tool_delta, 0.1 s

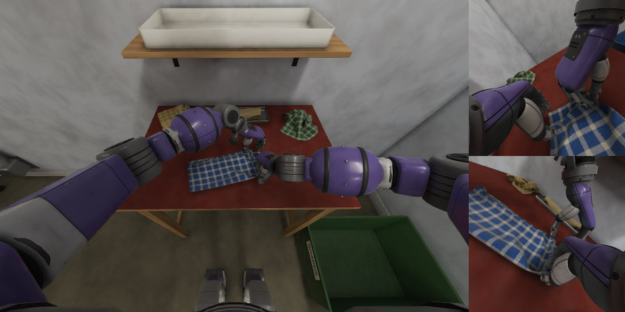R 109 552 314, 0 100 0, -26 0 96, 0, tips 16 42 124, 21 55 125, 4 52 125, -13 48 122. L 80 522 410, 1 100 1, -96 2 -26, 33, tips 15 -23 124, 21 -71 125, 4 -71 126, -13 -71 122. Base. Head 0 54. Camera 568, 0 81 58, 100 0 0

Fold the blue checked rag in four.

R500500501500500500500t502522490i500488495m501494497r500500500 L499516472499501493499t500500500i500500500m500501500r500500500 B500500500 E500500
